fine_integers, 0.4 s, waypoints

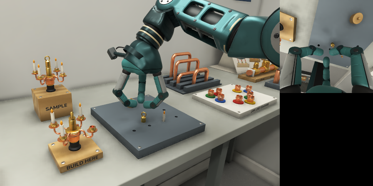R 475 -12 64, 1 1 -100, -38 -92 -1, 19, tips 0 -18 136, 15 9 136, -15 9 136. Camera 164 362 286, 60 -72 -36, -76 -65 4
47464,-1233,6394,-30757,6080,-64,1874,0,-1770,13575,1519,877,13616,-1539,888,13624

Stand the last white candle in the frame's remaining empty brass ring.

44401,-7565,4876,-31127,4093,-54,1836,0,-1776,13578,1525,892,13610,-1490,871,13624
